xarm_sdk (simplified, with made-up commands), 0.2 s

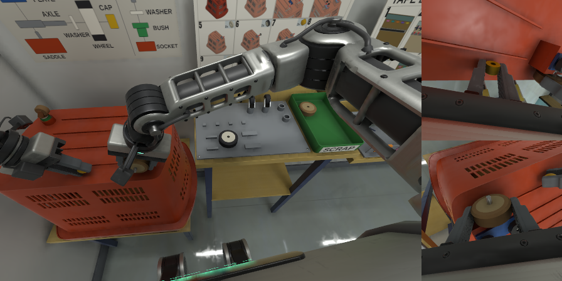R 357 123 859, 15 40 -91, 10 91 41, 59. L 376 265 840, 6 -45 -89, -1 -89 45, 20. Base. Head -11 53. Camera 112 -15 1235, 59 -11 -80, -19 -98 0
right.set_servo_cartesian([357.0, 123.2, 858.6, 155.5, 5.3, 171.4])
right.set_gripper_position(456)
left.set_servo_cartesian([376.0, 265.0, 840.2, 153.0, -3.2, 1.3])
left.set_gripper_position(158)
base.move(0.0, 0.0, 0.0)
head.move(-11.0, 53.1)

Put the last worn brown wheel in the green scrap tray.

right.set_servo_cartesian([355.6, 124.0, 858.6, 155.5, 4.9, 171.4])
right.set_gripper_position(379)
left.set_servo_cartesian([375.9, 265.0, 834.4, 153.1, -3.2, 1.3])
left.set_gripper_position(0)
